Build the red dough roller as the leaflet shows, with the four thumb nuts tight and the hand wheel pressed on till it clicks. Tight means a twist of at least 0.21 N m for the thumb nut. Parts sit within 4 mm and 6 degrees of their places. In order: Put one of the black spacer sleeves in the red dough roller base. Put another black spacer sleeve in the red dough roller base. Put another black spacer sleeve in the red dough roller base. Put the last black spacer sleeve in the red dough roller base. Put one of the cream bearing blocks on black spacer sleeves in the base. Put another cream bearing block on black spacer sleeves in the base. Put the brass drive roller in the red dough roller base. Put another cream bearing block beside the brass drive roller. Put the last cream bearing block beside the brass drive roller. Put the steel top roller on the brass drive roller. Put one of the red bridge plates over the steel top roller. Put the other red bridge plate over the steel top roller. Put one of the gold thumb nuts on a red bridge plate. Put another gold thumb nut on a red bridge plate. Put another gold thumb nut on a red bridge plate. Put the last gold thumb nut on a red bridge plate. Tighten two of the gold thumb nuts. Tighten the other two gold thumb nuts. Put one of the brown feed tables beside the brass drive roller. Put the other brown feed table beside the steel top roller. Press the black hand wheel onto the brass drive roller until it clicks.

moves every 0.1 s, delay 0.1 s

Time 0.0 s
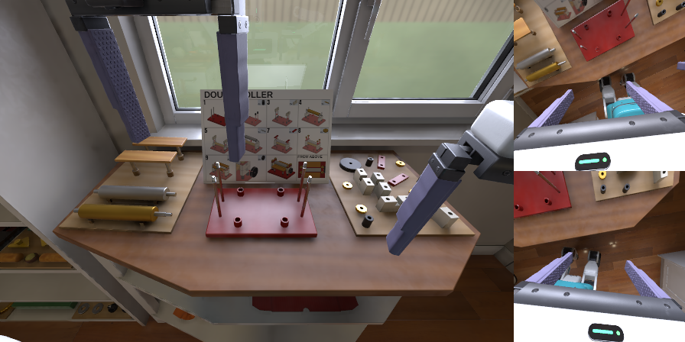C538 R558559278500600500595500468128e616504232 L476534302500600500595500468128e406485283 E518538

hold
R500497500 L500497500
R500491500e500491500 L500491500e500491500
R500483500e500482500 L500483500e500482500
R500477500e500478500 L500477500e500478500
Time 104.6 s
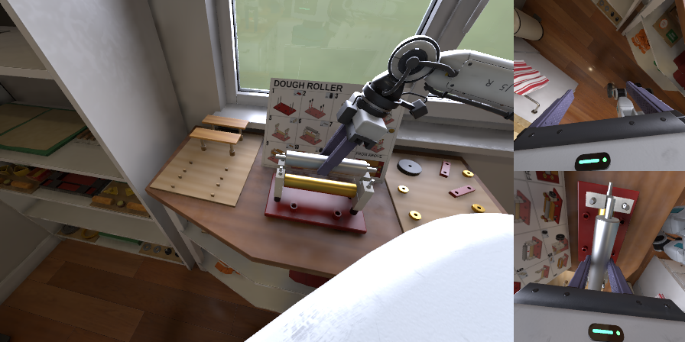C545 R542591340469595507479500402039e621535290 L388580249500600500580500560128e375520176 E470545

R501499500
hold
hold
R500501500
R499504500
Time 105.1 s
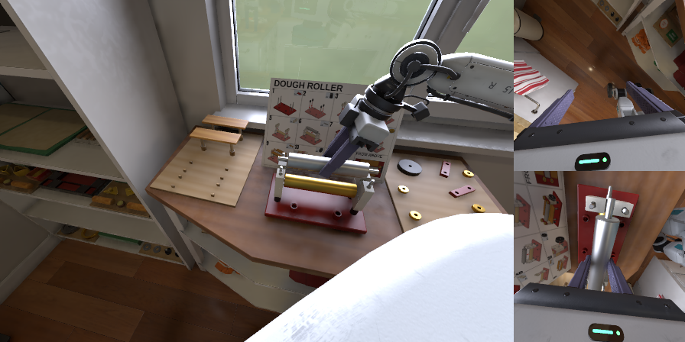C545 R542591340470595507479500402039e622535290 L389580249500600500580500560128e375520176 E470545

R500506500
R500507500
R500510500
R500512499
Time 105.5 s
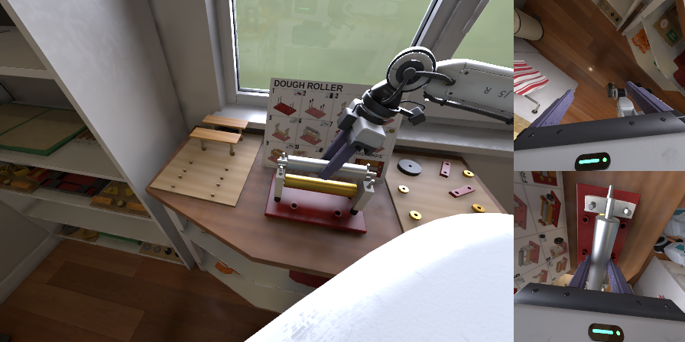C545 R542595340470595506479500402039e622535290 L389580249500600500580500560128e375520176 E470545

R500512499
R501510500
R501505500
hold
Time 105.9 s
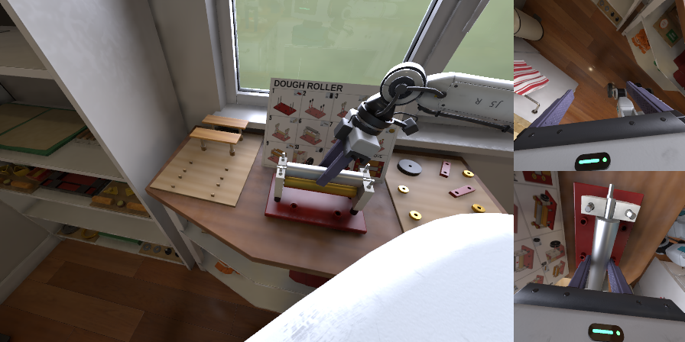C545 R542601340470595507479500402039e622535290 L389580249500600500580500560128e375520176 E470545

R500499499
hold
R500500499500500500540
R500500500500500500540
R500500500500500500540
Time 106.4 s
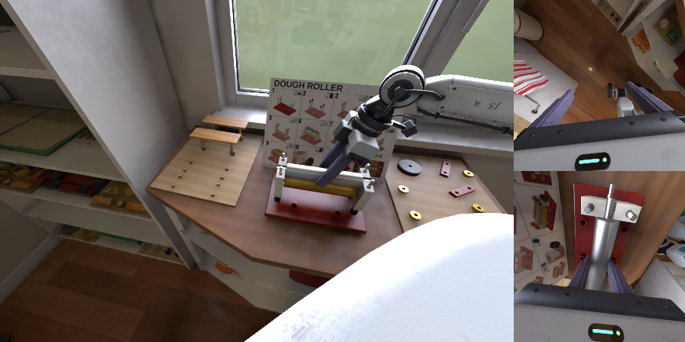C545 R542601340470595507479500402039e622535290 L389580249500600500580500560128e375520176 E470545

R500500499500500500540
R500500499500500500525
hold
hold
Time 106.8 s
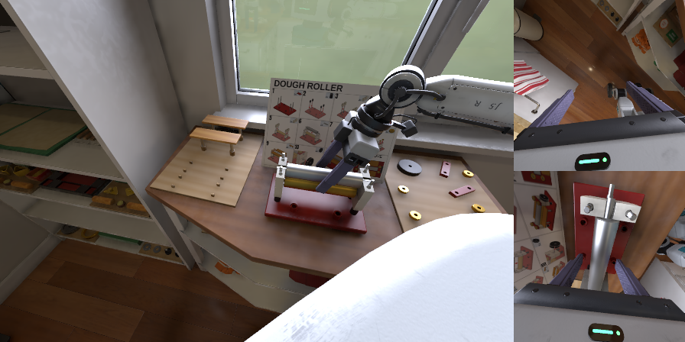C545 R542601340470595507479500402079e622535290 L389580249500600500580500560128e375520176 E470545

hold
hold
hold
R500498500
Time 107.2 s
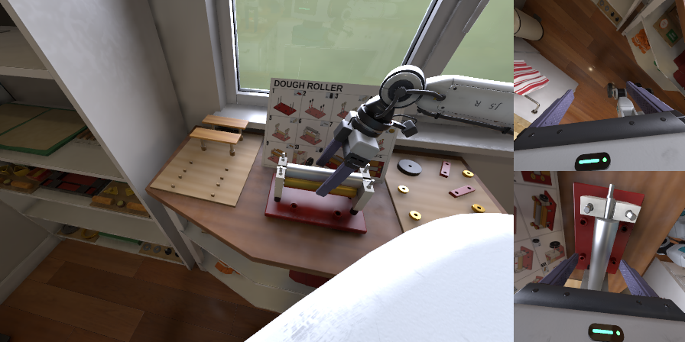C545 R542601340470595507479500402100e622535290 L389580249500600500580500560128e375520176 E470545

R500483500
R501467501
R509458501500501500500
R519457501499504499500
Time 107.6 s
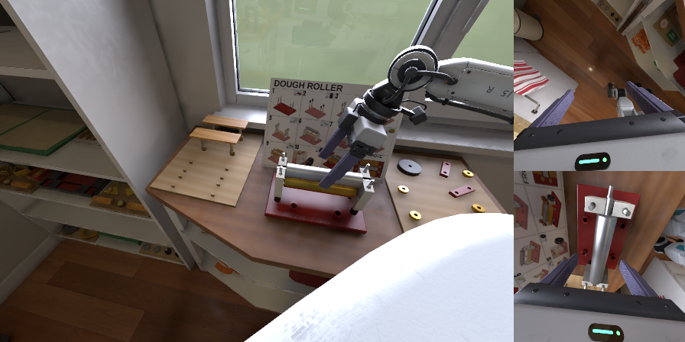C545 R542591340470595507479501402100e622535290 L389580249500600500580500560128e375520176 E470545

R534470502499507499500e508497483
R547487503499509499500
R554501504500511499500
R554510504499513498500
